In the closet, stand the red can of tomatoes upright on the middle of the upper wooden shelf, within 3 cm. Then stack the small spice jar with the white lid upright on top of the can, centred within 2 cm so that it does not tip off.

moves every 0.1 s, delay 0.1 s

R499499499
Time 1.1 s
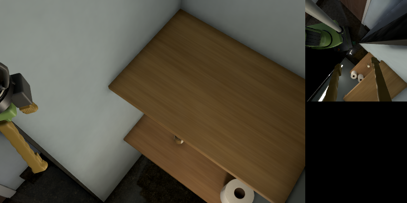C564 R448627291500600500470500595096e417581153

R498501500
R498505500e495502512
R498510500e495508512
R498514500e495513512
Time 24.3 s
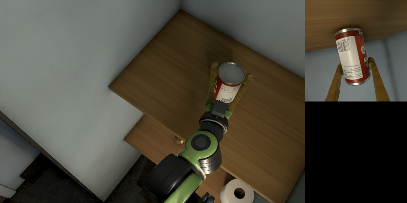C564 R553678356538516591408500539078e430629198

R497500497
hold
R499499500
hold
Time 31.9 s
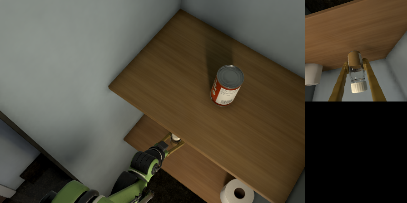C564 R525808353550564558424500565041e460654258

hold
R497492497
R495484492
R492475486501500500500
R490468482
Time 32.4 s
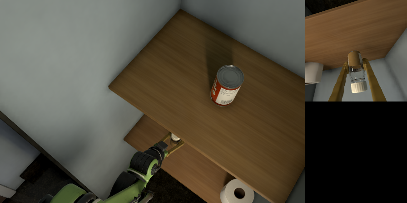C564 R524804350550564558424500565041e456649252

R488460478
R488456477
R487455476
R487456477
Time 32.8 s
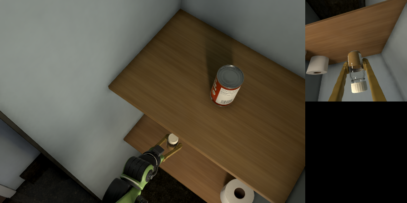C564 R519786341549565558424500565041e445637230

R488457477
R489458478
R489458479
R489457479
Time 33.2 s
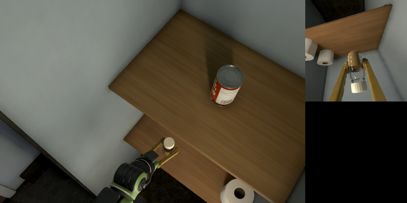C564 R514767330549565558424500565041e431630205

R489456479
R489456480
R490455480
R491452481
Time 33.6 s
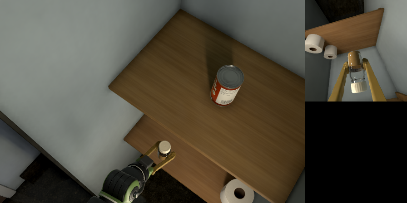C564 R510748321549565558424500565041e417630178

R492450482
R493450484
R495450486
R497449488
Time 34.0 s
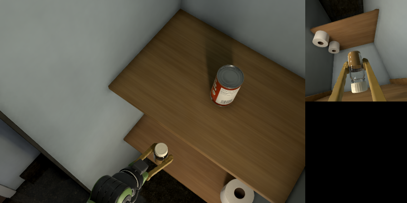C564 R507726313549565558424500565041e405636158

R499448491
R501447495
R505447499
R509448503
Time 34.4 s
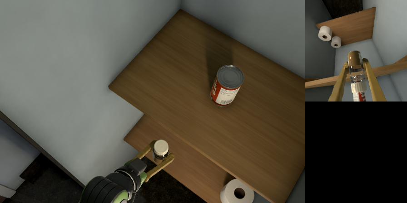C564 R508700309549565558424500565041e399639150

R512450508
R515452513
R519455518
R523458522
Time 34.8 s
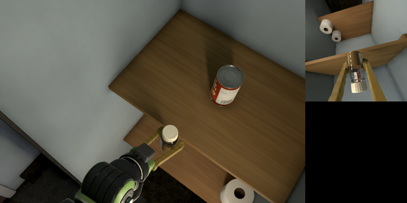C564 R514682313549565558424500565041e401637156

R526462525
R528466528
R529470530
R530474532
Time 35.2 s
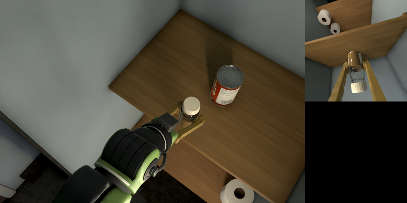C564 R526666325549565558424500565041e410632172

R532479534
R534485535
R533491534
R529496531
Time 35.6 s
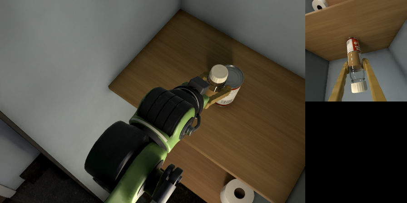C564 R544658342549565558424500565041e423629190

R524499526
R516500518
R509499511
hold
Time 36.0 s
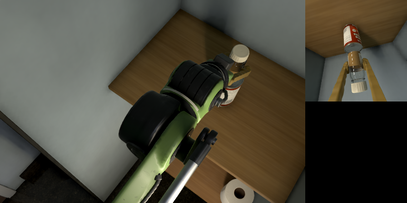C564 R552658351550564559424500565041e430630199

R499499501
hold
hold
R498498499
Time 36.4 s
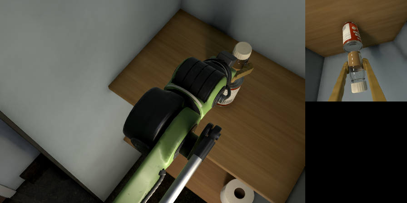C564 R552658351550564559424500565041e430630200

hold
R497498499
hold
hold
hold
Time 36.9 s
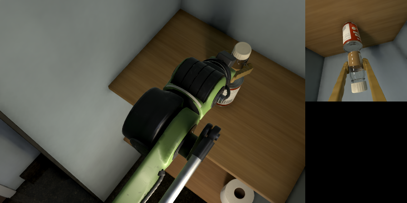C564 R552658351550564559424500565041e430630199

R498504500
R498510500
R497511500
R497508500499500500500
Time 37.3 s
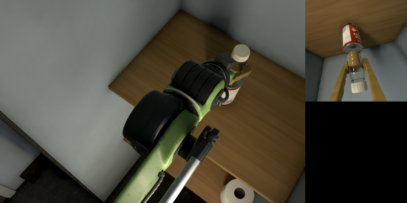C564 R552662351550564559424500565041e429630199

R498505500
R499503500500500500518
R498501499
hold
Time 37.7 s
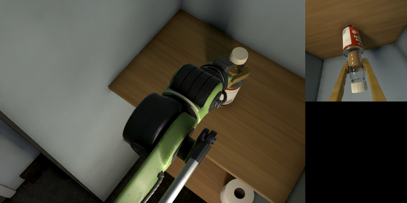C564 R552664351550564559424500565046e429629199

hold
hold
hold
R498499499500500500536
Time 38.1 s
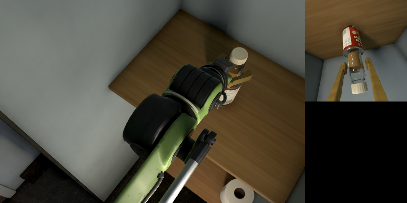C564 R552664351550564559424500565060e429629199

R494497495
R489495488
R481492480
R476490474
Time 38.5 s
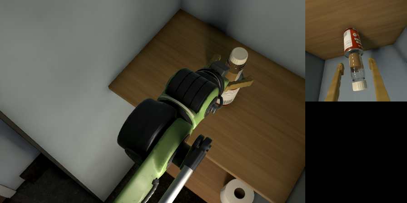C564 R548662346550564559424500565089e425629193

R471487467
R469485464
R470485467
R474487472
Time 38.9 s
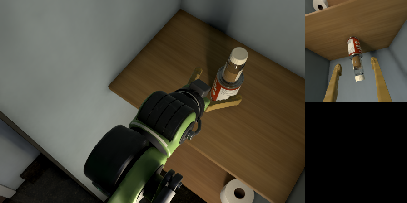C564 R535656331550564559424500565096e414630179

R480491479
R486493485
R493496493
hold
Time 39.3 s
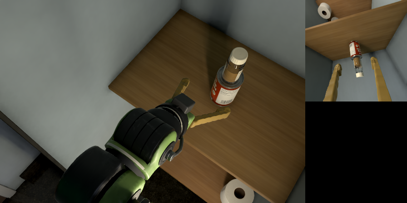C564 R529653324550564559424500565096e410632172

hold
hold
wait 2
R498500501
hold
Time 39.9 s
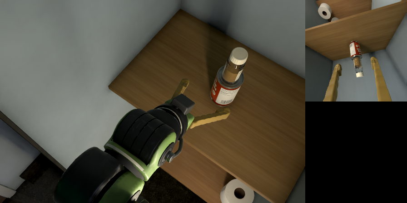C564 R529654324550564559424500565096e410632172

hold
hold
hold
hold
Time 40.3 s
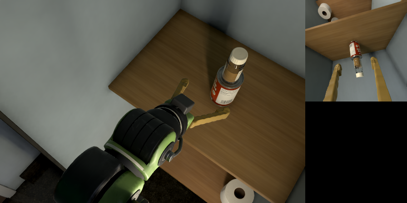C564 R529654324550564559424500565096e410632172

hold
hold
hold
hold
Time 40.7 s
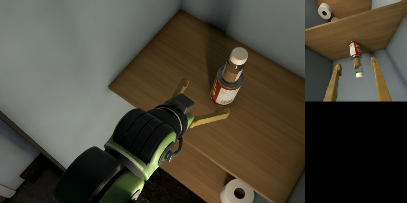C564 R529654324550564559424500565096e410632172

done
